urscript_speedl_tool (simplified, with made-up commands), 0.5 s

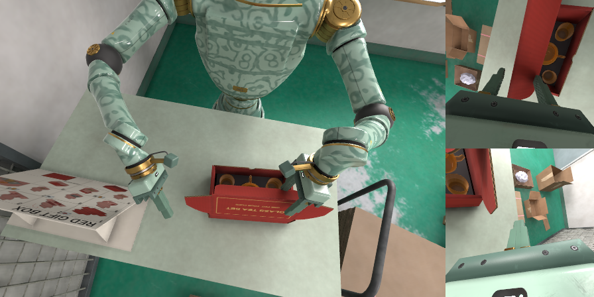R -120 577 93, 39 64 -66, -6 -70 -71, 0. L 189 559 126, -26 93 -26, 6 29 96, 61. Base. Camera 771, 3 90 43, 100 -4 0

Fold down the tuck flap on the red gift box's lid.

right: speedl(in_tool([0.000, 0.000, 0.000, 0.00, 0.00, 0.00]), a=5)
right: rq_move(255)
left: speedl(in_tool([-0.008, -0.024, 0.034, -0.13, 0.00, -0.03]), a=5)
left: rq_move(225)
set_base([0.000, 0.000, 0.000])
